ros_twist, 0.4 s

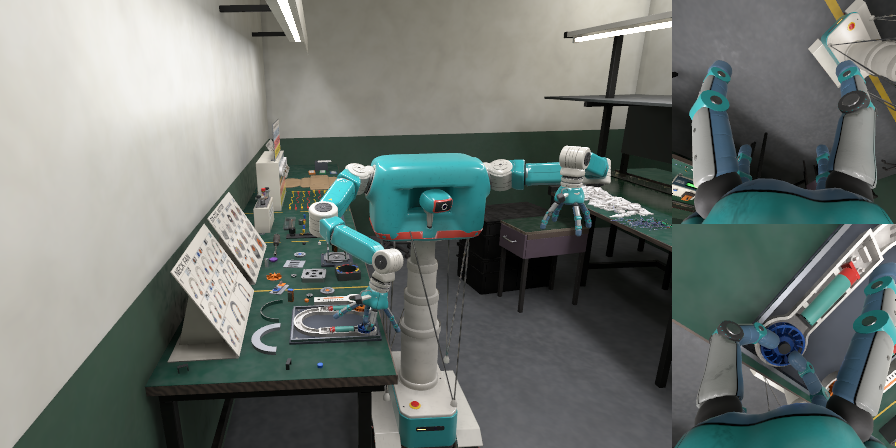R 546 -289 828, 1 -29 -96, -100 -2 0, 19, tips 0 -16 111, 94 0 110, 0 16 111, -96 0 109. L 394 360 1071, 0 0 -100, 0 -100 0, 126, tips 0 73 123, 73 0 123, 0 -73 123, -73 0 123. Base. Camera 1736 -408 1516, -95 3 -30, 4 100 -2

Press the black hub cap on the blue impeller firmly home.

right_twist: {linear: {x: 0.000, y: -0.001, z: -0.001}, angular: {x: 0.00, y: 0.00, z: 0.00}}
right_gripper: {position: 0.010}
right_thumb: {thumb_x: 0.000, thumb_y: 0.009, thumb_z: 0.000}
right_index: {index_x: 0.002, index_y: 0.000, index_z: -0.002}
right_middle: {middle_x: 0.000, middle_y: -0.012, middle_z: 0.001}
right_ring: {ring_x: 0.000, ring_y: 0.000, ring_z: 0.000}
left_twist: {linear: {x: 0.000, y: 0.000, z: 0.000}, angular: {x: 0.00, y: 0.00, z: 0.00}}
left_gripper: {position: 0.126}
left_thumb: {thumb_x: 0.000, thumb_y: 0.000, thumb_z: 0.000}
left_index: {index_x: 0.000, index_y: 0.000, index_z: 0.000}
left_middle: {middle_x: 0.000, middle_y: 0.000, middle_z: 0.000}
left_ring: {ring_x: 0.000, ring_y: 0.000, ring_z: 0.000}
cmd_vel: {linear: {x: 0.000, y: 0.000}, angular: {z: 0.000}}
